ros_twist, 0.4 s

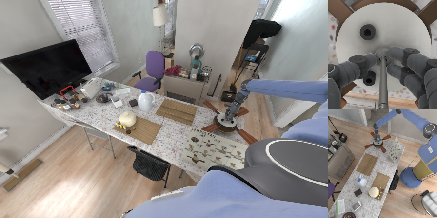R 513 -860 883, -1 1 -100, 75 -66 -1, 16, tips 0 -21 176, 15 18 177, -15 19 177. Base. Head -23 46. Camera 129 -44 1699, 64 -27 -72, -39 -92 -1

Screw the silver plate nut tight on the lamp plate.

twist: {linear: {x: -0.002, y: 0.000, z: 0.004}, angular: {x: 0.00, y: 0.00, z: 0.81}}
gripper: {position: 0.022}
thumb: {thumb_x: 0.000, thumb_y: -0.003, thumb_z: 0.000}
index: {index_x: 0.000, index_y: 0.006, index_z: 0.000}
middle: {middle_x: 0.000, middle_y: 0.003, middle_z: 0.000}
cmd_vel: {linear: {x: 0.000, y: 0.000}, angular: {z: 0.000}}
head: {pan: 0.00, tilt: 0.00}
